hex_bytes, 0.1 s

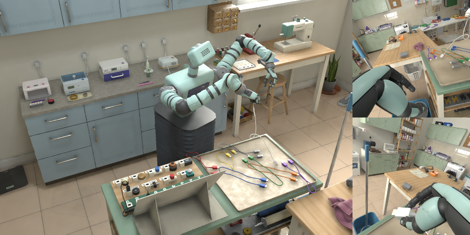R 413 994 1647, 39 86 32, 73 -8 -67, 5, tips 11 28 104, 16 52 105, 6 38 53. L 564 1073 1979, -39 87 -32, -64 0 77, 15, tips 12 -20 104, 13 -59 105, 6 -36 62. Base. Camera 1320, -1 55 84, 100 2 0

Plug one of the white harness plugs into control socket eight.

841739812854763706FFF81480D802800800800800800800800800800800800800D00800800800800800800800800800800800800
